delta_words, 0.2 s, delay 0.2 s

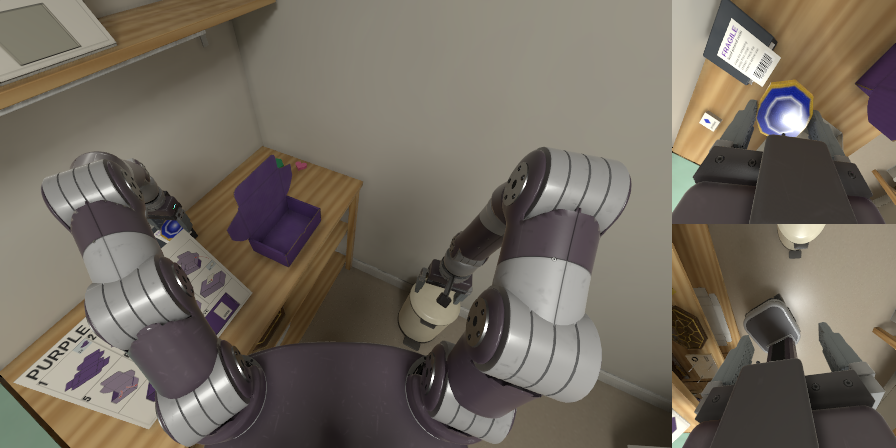R 282 687 293, 0 100 0, 94 0 -33, 94. L -487 620 475, -7 99 12, 100 8 -3, 73. Base. Head 0 52. Camera 822, 0 79 61, 100 0 0

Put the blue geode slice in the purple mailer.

R right 0 L right 83 up 34 away 17 tipaway 3 ccw 8 tipright 1 close 10 B500500500
